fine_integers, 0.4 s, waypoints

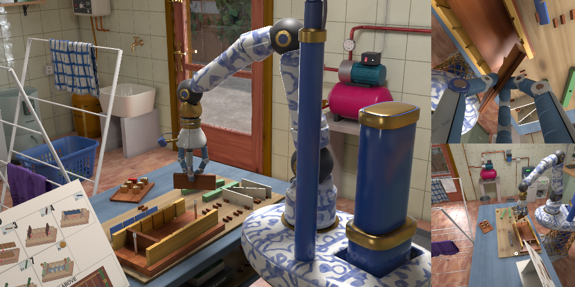R 372 173 184, -3 3 -100, 71 -70 -4, 6, tips 0 -16 146, 6 6 143, -6 6 143. Base. Camera -812 1000 785, 75 -58 -33, -62 -78 -2
37241,17268,18409,-28612,-11958,181,591,0,-1582,14566,578,627,14311,-571,633,14276,0,0,0

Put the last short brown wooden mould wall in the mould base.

37254,18708,18582,-30439,-5705,312,0,0,116,13667,-810,-488,13217,686,-507,13275,16,-69,0
